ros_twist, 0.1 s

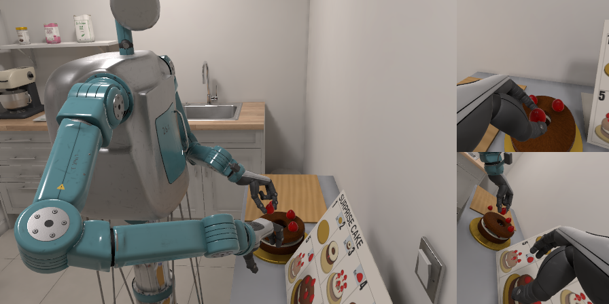R 383 -262 187, 20 27 -94, 55 77 34, 68, tips 15 5 124, 21 89 125, 4 89 125. L 398 35 140, 35 -45 -82, -79 -62 0, 13, tips 15 -27 124, 15 -65 126, 7 -44 67. Base. Camera 381 -948 716, -10 93 -37, 100 9 -4

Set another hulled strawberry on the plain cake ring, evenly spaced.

right_twist: {linear: {x: 0.000, y: 0.000, z: 0.000}, angular: {x: 0.00, y: 0.00, z: 0.00}}
right_gripper: {position: 0.069}
right_thumb: {thumb_x: 0.000, thumb_y: 0.000, thumb_z: 0.000}
right_index: {index_x: 0.000, index_y: 0.000, index_z: 0.000}
right_middle: {middle_x: 0.000, middle_y: 0.000, middle_z: 0.000}
left_twist: {linear: {x: -0.005, y: -0.082, z: -0.117}, angular: {x: -0.03, y: 0.03, z: -0.09}}
left_gripper: {position: 0.000}
left_thumb: {thumb_x: 0.000, thumb_y: 0.000, thumb_z: 0.000}
left_index: {index_x: 0.000, index_y: 0.000, index_z: 0.000}
left_middle: {middle_x: 0.000, middle_y: 0.000, middle_z: 0.000}
cmd_vel: {linear: {x: 0.000, y: 0.000}, angular: {z: 0.00}}
